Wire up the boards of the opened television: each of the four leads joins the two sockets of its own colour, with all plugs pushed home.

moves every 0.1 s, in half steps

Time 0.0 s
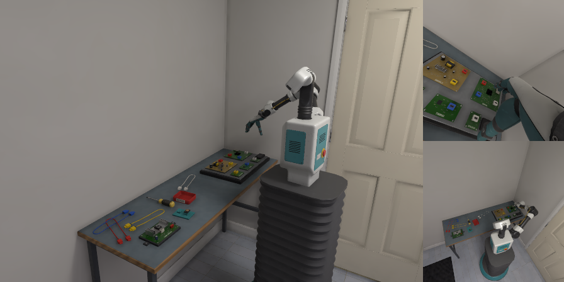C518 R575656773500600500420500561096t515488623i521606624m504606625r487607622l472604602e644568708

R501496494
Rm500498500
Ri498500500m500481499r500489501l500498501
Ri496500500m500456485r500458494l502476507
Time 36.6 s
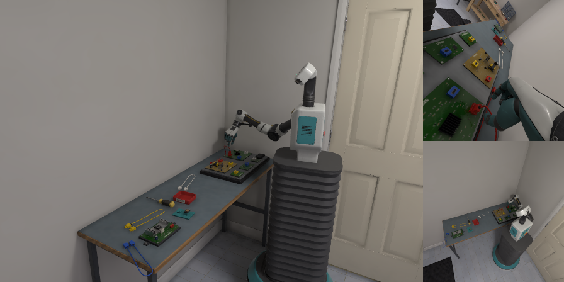C518 R536687803482598508447497416021t515522624i515572625m507544575r490541566l479539560e613655771

R502484498m500500499
hold
hold
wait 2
R500472498t500512500i500488500
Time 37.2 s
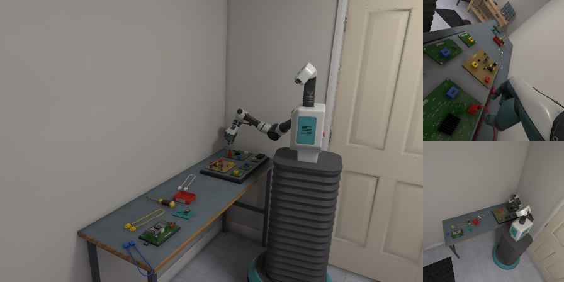C518 R536687804483598508447497415021t515522624i515572625m507544574r490541566l479539560e613655772

R500444500500502500500t501509498i501491498m500500499l500500499
R498414500502504502500t500504500i500496500m499500500l501500500
R500404500t500503500i500496500
R500410500500504502500t500501501i500499501l500500501
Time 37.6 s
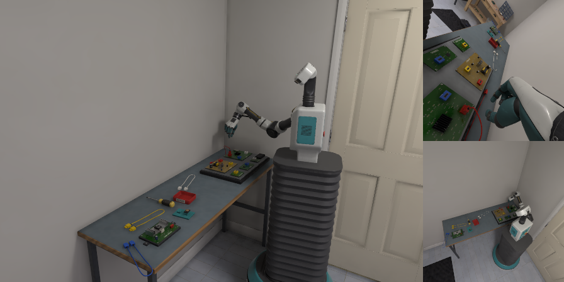C518 R535670804482598509445498417008t515530624i515563626m506544574r490541566l479539559e612651774

R500428500t500503500i500496500
R500458500500502500500t500506498i501493498l500500499
Rt502519494i503480493m501500497r500500498l500500498
Rt500504499i500496499m501500500r500499500l501500500
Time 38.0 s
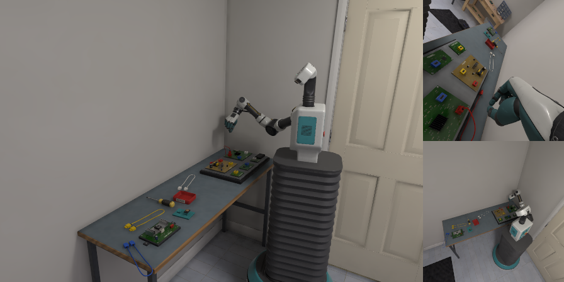C518 R535663805482598509444497417000t515538622i517553623m506544574r490541565l479539559e611647776

Rt501509497i501492497m500500498r500500498l500500499
R503496495t499494502i498509502m500500502r500500501l500500501
Ri499508502
hold
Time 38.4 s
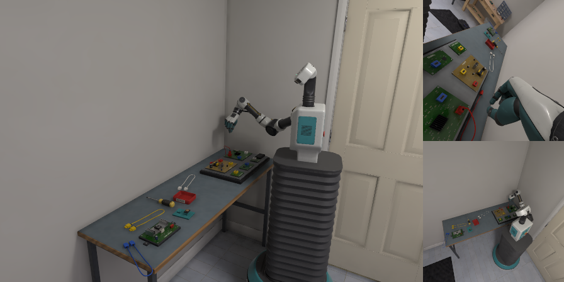C518 R535663805482598509444497417001t515535624i516558625m506544574r490540565l479539559e611647776

B499498504
B498493516
B496486534
R502498502 B494479551
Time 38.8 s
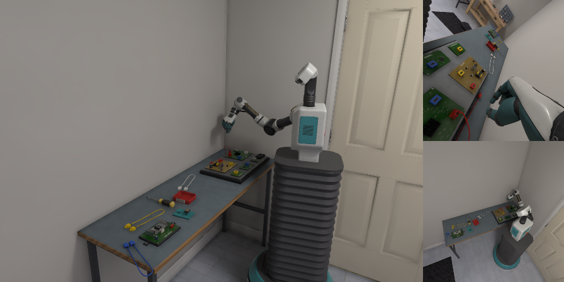C518 R529663801481598508449497414003t515534624i516560625m506544575r490540566l479539559e608647777

B493474562
B493471567
B493471566
B494474561
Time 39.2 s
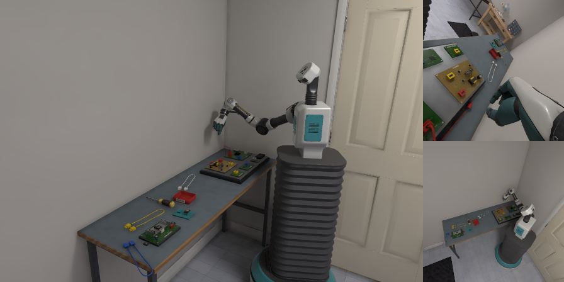C518 R512663790480598504466497406003t515534624i516560625m506544575r490540566l479539559e594647781

B495480548
B496487532
B498494515
hold
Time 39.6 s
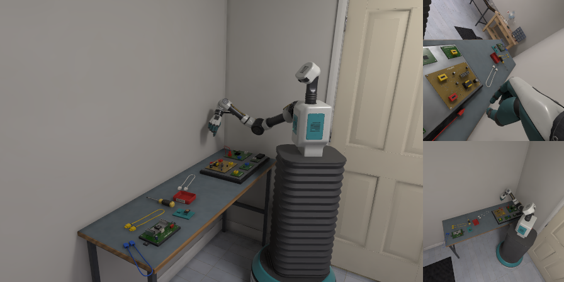C518 R505663784480598503474497403003t515534624i516560625m506544575r490540566l479539559e586647781

hold
hold
hold
hold
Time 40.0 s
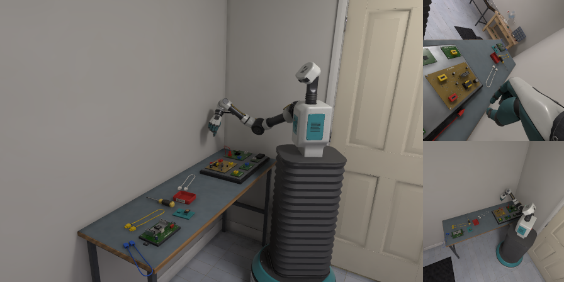C518 R505663784480598503474497404003t515534624i516560625m506544575r490540566l479539559e586647781

hold
hold
hold
R502522500500504500500
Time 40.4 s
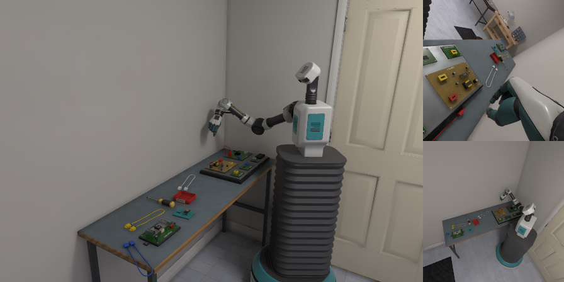C518 R505663784480598503474497404003t515534624i516560625m506544575r490540566l479539559e586647782

R499550504502508500500
R498576509502512500500
R498590509502514502500
R498596509503516503500
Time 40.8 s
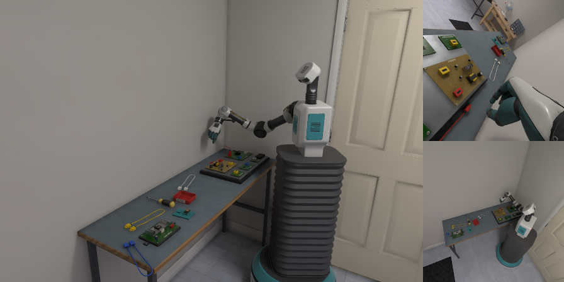C518 R505680786481598505466498406003t515534624i516560625m506544575r490540566l479539559e590653781

R498598509505516505500
R499600506505516505500
R501594504505516505500
R501584504503514505500
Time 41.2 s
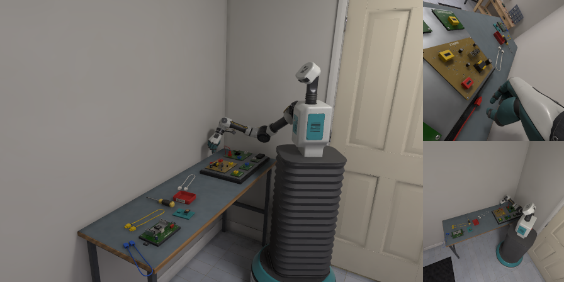C518 R504701788479597511455500411003t515534624i516560625m506544575r490540566l479539559e595660778

R500564502503510505500
R502536500
hold
hold
R503496497
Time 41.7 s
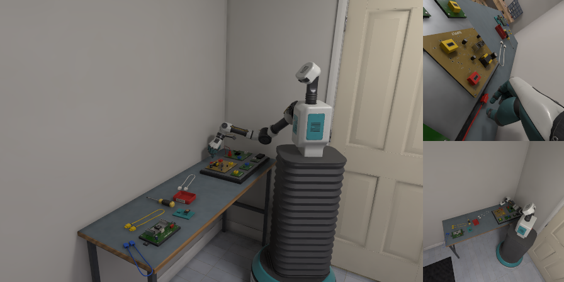C518 R504708788477597512452500412003t515534624i516560625m506544575r490540566l479539559e597663776

hold
R502506500t500504500i500497500
R500524500500498500500
R502540498t500502500i500498500
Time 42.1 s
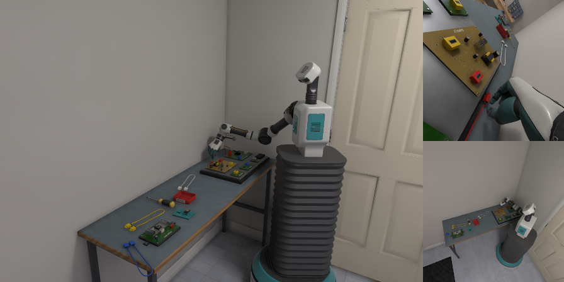C518 R504711789477597512453500412000t515537624i516557625m506544575r490540566l479539559e597663775

R501544496t501508497i501492497m500500499r500500499l500500499
R502538498t500501500i500499500r500500501l501500500
R502524498t501508498i501493498m500500498r500500499l500500499
R502512498t502517494i503486494m500500497r500500497l500500498
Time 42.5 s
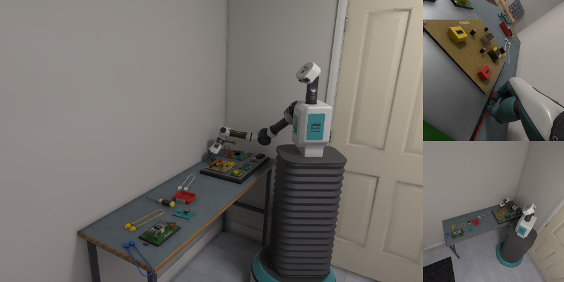C518 R504718789477597512453500412000t515541623i517550623m507544573r490540565l479539559e595664773

Rt503525488i504480489m500500497l501500497
R500504498t503521490i503483491m500500497r500500497
Rt502517492i500486493m500500497r500500497l501501498
Rt502514494i501489495m500500497l500500498
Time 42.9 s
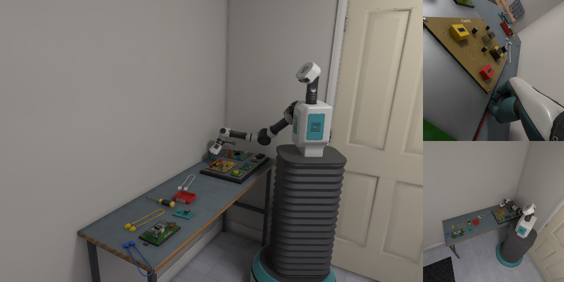C518 R503719789477596512453500412000t515543622i521550623m507544569r491540561l479540556e595664773

Rt502513495i500490496m500500497r499500497l500500498
R505500495500498498500t502511496i498491496m500500497r499500497l500500498
Rt503510496i501491496m500500497l500501498
Rt502495502i499505502m500498505r500500507l500499506
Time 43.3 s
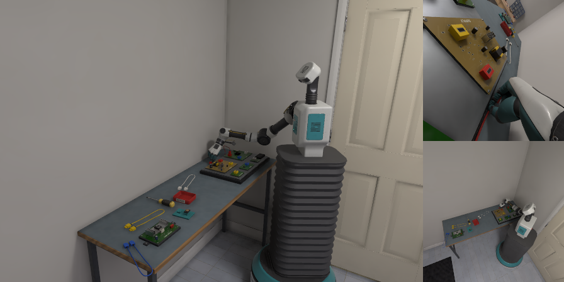C518 R503719789477597512454500411000t513542623i517551624m507544566r490540558l479540553e594664773

R502496498t503494502m500498505
Rt503494503m500500504r500502505
Rt504494502m500500502r500500502
Rm500500502r500500501
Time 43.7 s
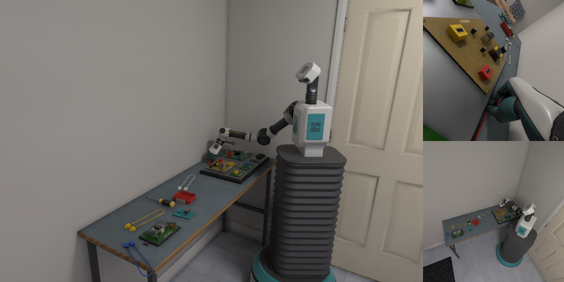C518 R503719788477597512454500411000t514540624i516555625m507542571r490541566l479539560e594664773

Rt503494502m500500502
Rt503494502m500501502
R504500501i500501500
R500500502t504493502
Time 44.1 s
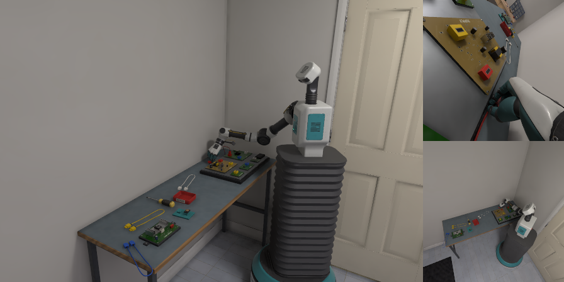C518 R503719788477597512454500411000t515540624i516555625m507543573r490540566l479539560e594663772

R495500505m500501501
R490500509t503492502i500502501
R484500510
R480502513t498491502i499502501
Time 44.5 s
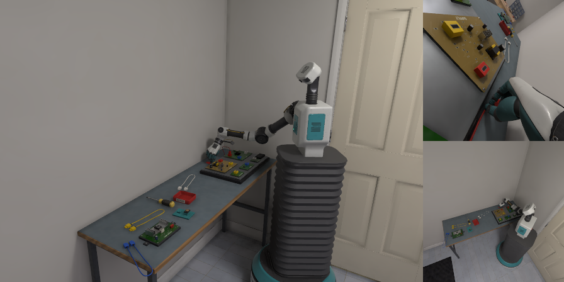C518 R501718789478597511454500411000t523540624i517556626m507544574r490540566l479539560e590661772

R478504511t494491502
R476504512t490490502
R481498508t485477501i498514500
R491488504t481475500i498517499
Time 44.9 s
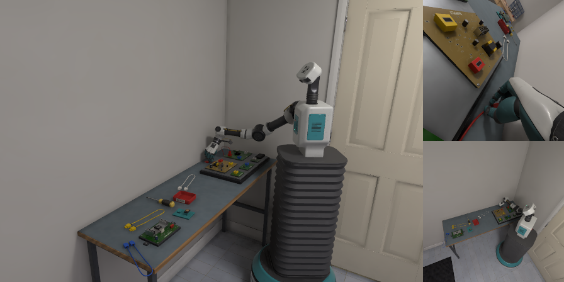C518 R497718791478597512454500411009t517529625i515562626m507544574r490540566l479539560e584656770

R500468500t485477499
R505440497t497497499i500503499
R505436497t504508500i501498500
R505462497t506510500
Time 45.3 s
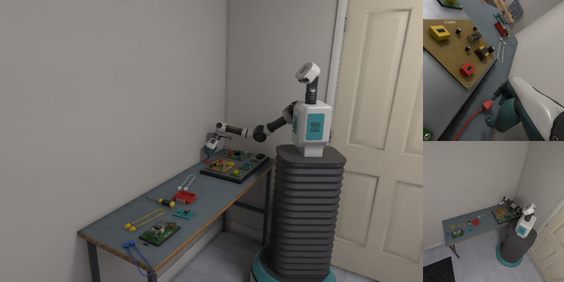C518 R498709791477597512454500411020t512521624i515569625m507544574r490540566l479539560e588658773

Rt504507500
Ri500499500
hold
hold
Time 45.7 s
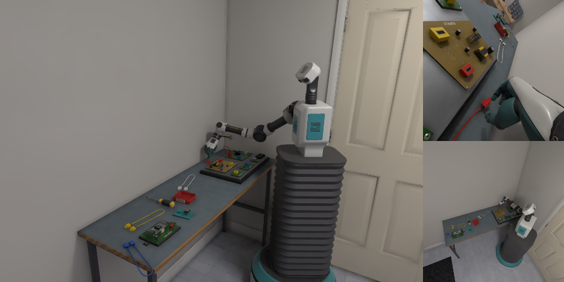C518 R497709791478597512454500411015t515526624i515568625m507544574r490540566l479539560e588657773

hold
hold
hold
hold
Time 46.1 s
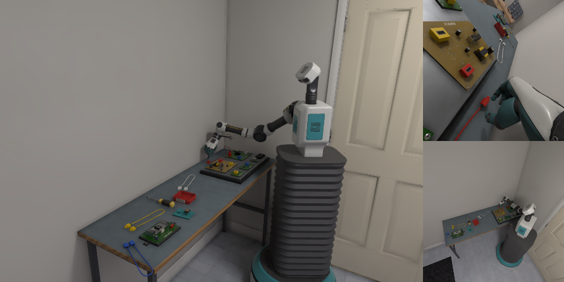C518 R498709791477597512454500411015t515526624i515568625m507544574r490540566l479539560e588658773

hold
R502496498496510499500
R502496500491520498500
R502496502488528494500
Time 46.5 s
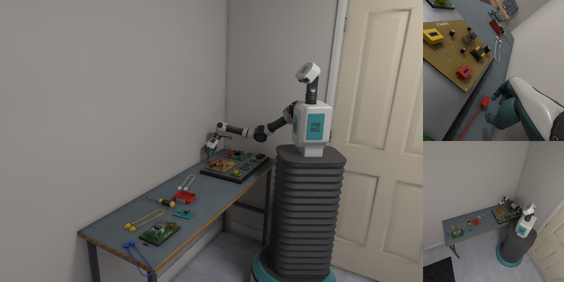C518 R498709791480597510446497416015t515526624i515568625m507544574r490540566l479539560e589658773

R502494502487532495500
R502494502484534493500
R502496502484534493500
R500496502485534495500
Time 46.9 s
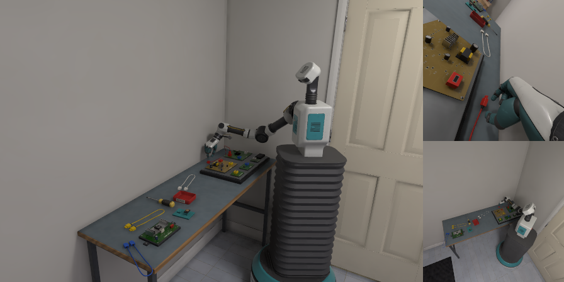C518 R498708792486599503427492432015t515526624i515568625m507544574r490540566l479539560e591660775

R502496502483534496500
R502496502483532496500
R502496502483532496500
R504498501482532494500
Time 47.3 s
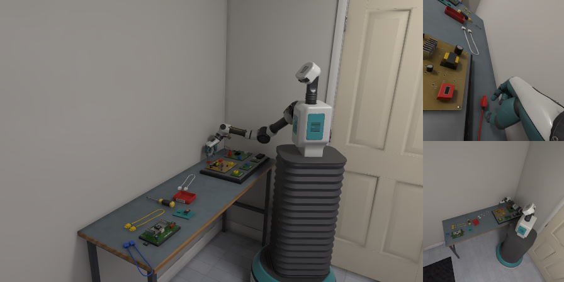C518 R498709792489599493413487452015t515526624i515568625m507544574r490540566l479539560e595661776

R504496501482534494500
R504496501483534496500
R504498501481532496500
R503498503481532496500
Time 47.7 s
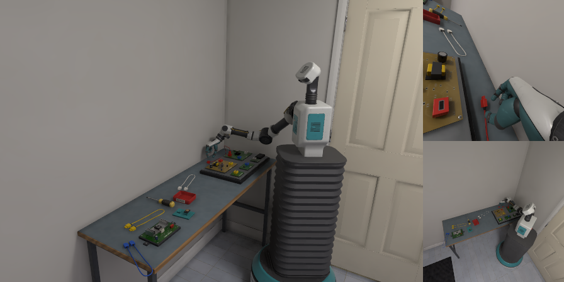C518 R498709792490598482404486475015t515526624i515568625m507544574r490540566l479539560e599663777

R503496503481532496500
R503496503481532496500
R503496503479532497500
R503498503479532497500
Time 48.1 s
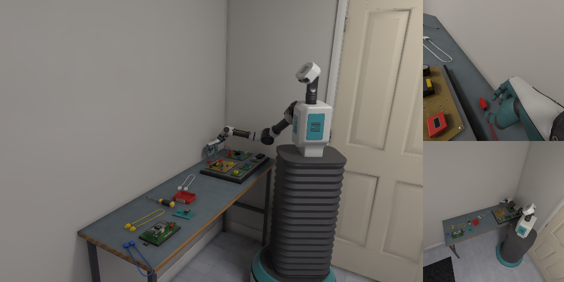C518 R498709793488595471401487499015t515526624i515568625m507544574r490540566l479539560e602665778

R503498503479532497500
R502496502479532497500
R504498501479530497500
R504498501479530499500
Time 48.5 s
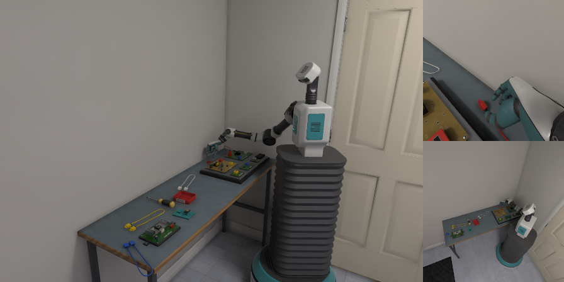C518 R498709794482590460403491523015t515526624i515568625m507544574r490540566l479539560e605666778

R505498503477530499500
R505498503477530499500
R505498503477530497500
R504498501475530498500
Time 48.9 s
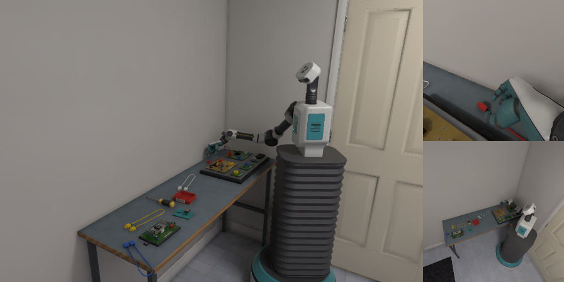C518 R499709794474583450410498544015t515526624i515568625m507544574r490540566l479539560e609668779

R504498501475530499500
R506498501479526499500
R504496501484520500500
R504496499490512500500
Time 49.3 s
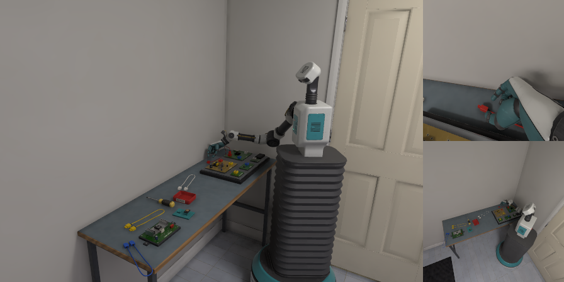C518 R499709795466575444419506558015t515526624i515568625m507544574r490540566l479539560e612669779

R502498500
hold
hold
hold
R491510490497496497500
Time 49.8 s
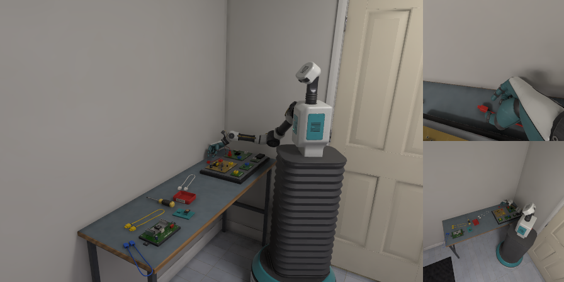C518 R499709795465575444419506558015t515526624i515568625m507544574r490540566l479539560e612669779

R483524481492494494500
R483536477492494494500
R490538482495496495500
R497530488
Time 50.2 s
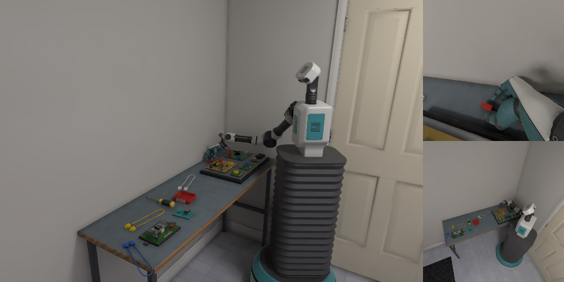C518 R496716791470574439417512555015t515526624i515568625m507544574r490540566l479539560e605669775

R503518495
hold
hold
hold
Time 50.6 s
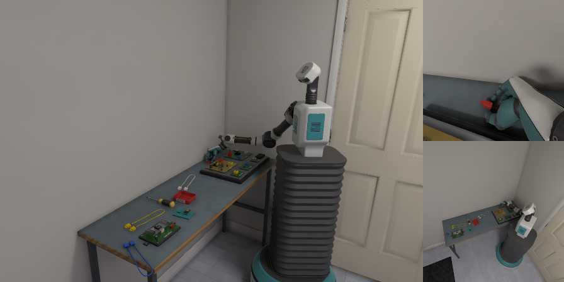C518 R496719791470573439417512555015t515526624i516568625m507544574r490540566l479539560e604669774

Rt500504500i499497500
hold
Rt500504500
Rt500504500i500496500
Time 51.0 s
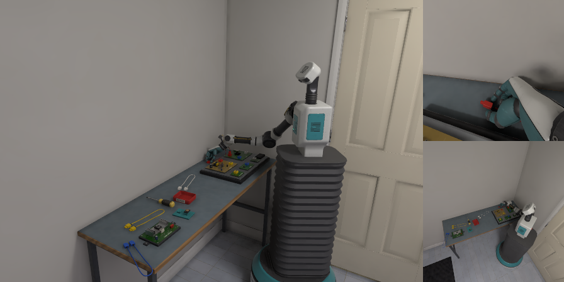C518 R496719791470573439417512555010t515530624i515566625m507544574r490540566l479539560e604669774

Ri500496500
Rt500503500i500495500
Rt500504500i501495500
Ri501495500
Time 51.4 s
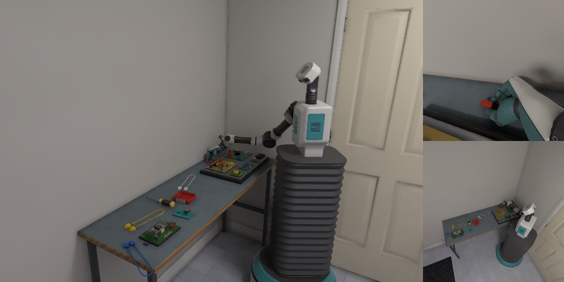C518 R496719791470573439417512555004t515534624i516561626m507544574r490540566l479539560e604669774

Rt500504500i501495500
Rt500504500i500495500
R501496496t500502499i500497499
Rt501506498i501493498m500500498r500500498l500501498
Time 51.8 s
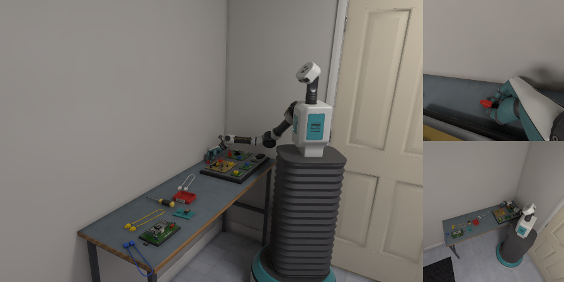C518 R496719791470573439417512555002t515535625i516559626m507544574r490540566l479539560e604669774

Rt501509496i502490496m500500497r500500497l501500497
Rt501506498i501494498m500500497l501500497
Rt500504499i500496499m500500497r500500497l501500497
Rm500500497r500500497
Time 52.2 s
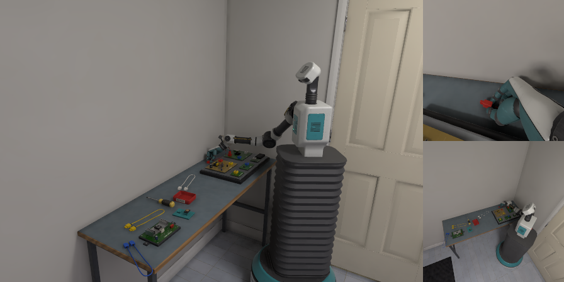C518 R496719791470573439417512555001t515535624i516559626m507544570r490540562l479539556e604669774

Rm500500497l500501498
Rm500500497r500501498
hold
R502492500t501506498i501494498l500501499
R503474497504498499500t501508498m500500498r500501498l500501498
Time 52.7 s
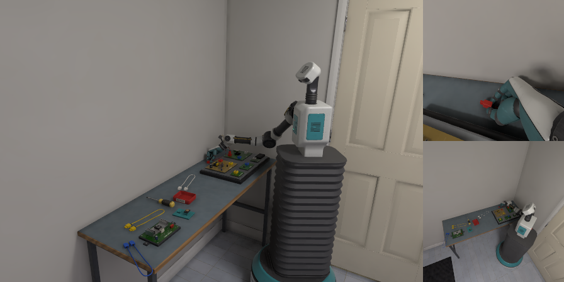C518 R496719791470573439417512555001t515535624i516559626m507544567r490541560l479540554e604669774

R505452495509496496500t501509497i501492497m500500497
R512436491518490490500r500501498l500501498
R518432488526488486500t501510497i502489496m500501498r499501498
R525436484529488483500t501512497i502488496
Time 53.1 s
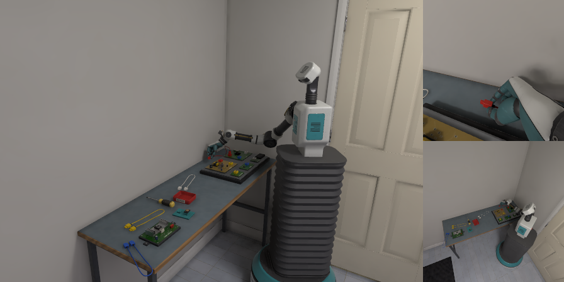C518 R498708790478582446415511552000t515536624i516558625m507545564r490542558l478541552e606669775

R530442481529490483500t501514496i502486495m500500499r500501498l500500499
R538446477531490483500t502516494i503484494
R545450473531492483500t502517493i503482493
R551452472531494483500t502518493
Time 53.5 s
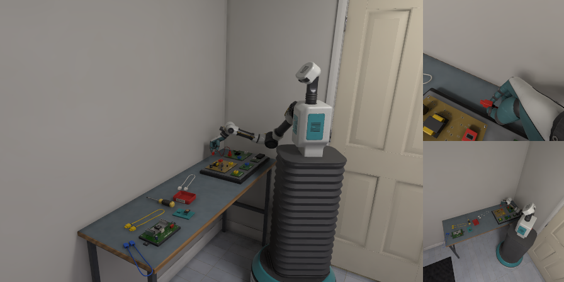C518 R506698787491593465413510549000t515537624i516558625m507545563r490543556l478541551e608671774

R556454469533496482500i503481493
R564454465533496484500m500500499
R572454463533498484500
R579450461533502484500
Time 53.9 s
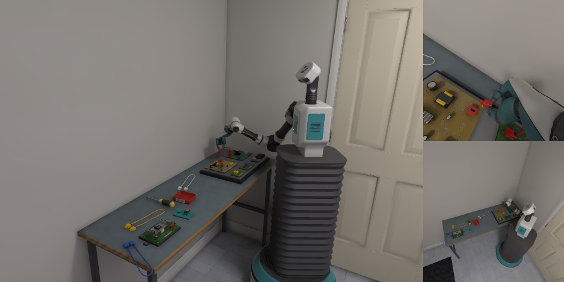C518 R519690781502599487414508550000t514537624i516558626m507545563r490543556l478541551e611675768

R581448461532502487500
R574454465524502488500
R561462472519502492500
R537476483
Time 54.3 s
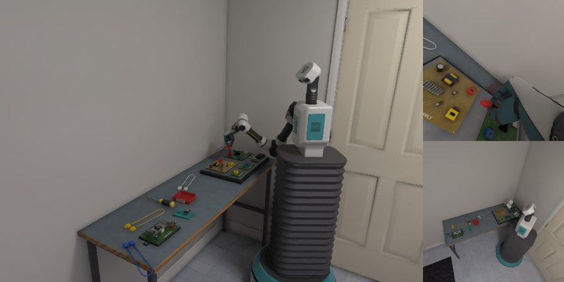C518 R534680776508600505415505553000t514537624i516558626m507545562r490543556l478541551e613681757

R514490491503500497500
R502498498t503514495i503484494
Rt503509497i502489496
Rt502507498i501491497
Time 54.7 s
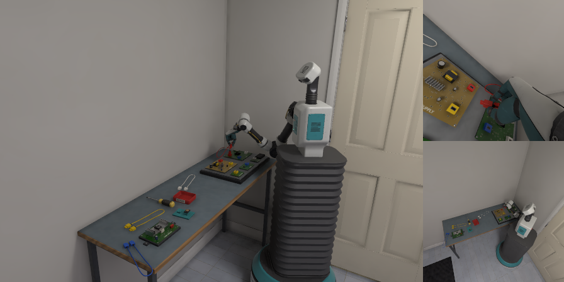C518 R536680775510599506415505553000t515537624i516558626m507545562r490543556l478541551e613681756

hold
hold
R499498496i501492497
hold
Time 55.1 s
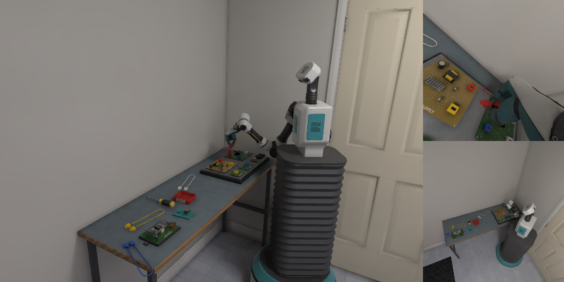C518 R536680775510599506415505553001t515536624i516558626m507545562r490543556l478541551e612681755

hold
hold
B501503505
B502511519
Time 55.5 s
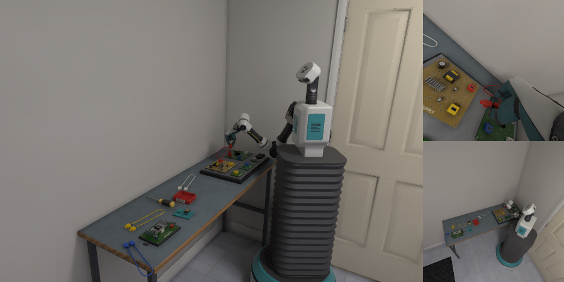C518 R535680774510599506415505553001t515536624i516558625m507545562r490543556l478541551e612681755

B503522538
R497496488502500500500 B503530552
B504532554
B504528547
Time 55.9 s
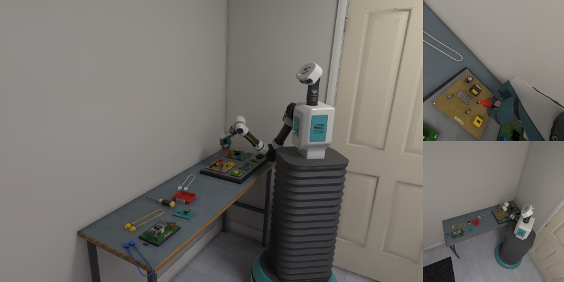C518 R523680748509599508409505541001t515536624i516558625m507545562r490543556l478541551e602682738

B503518530
hold
hold
hold
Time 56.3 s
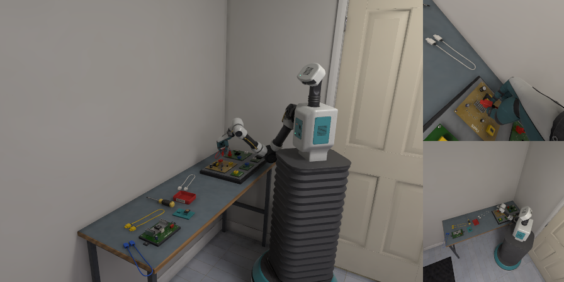C518 R520680738508599509407505537001t515536624i516558625m507545562r490543556l478541551e599681733

hold
hold
R501494487
hold
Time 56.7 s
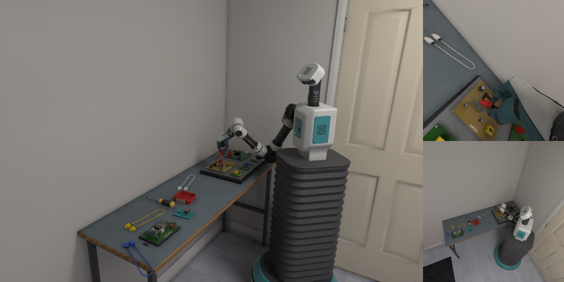C518 R520680738508599509407505537001t515536624i516558625m507545562r490543556l478541551e599682732

hold
hold
hold
hold
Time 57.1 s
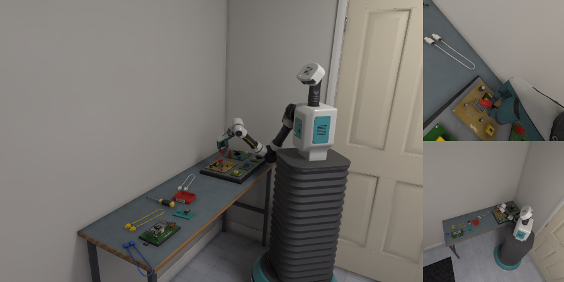C518 R520680738508599508407505537001t515536624i516558625m507545562r490543556l478541551e599682733

R500500508508504500500
R499504523518510500500
R498510535527514500500
R497514540533516499500
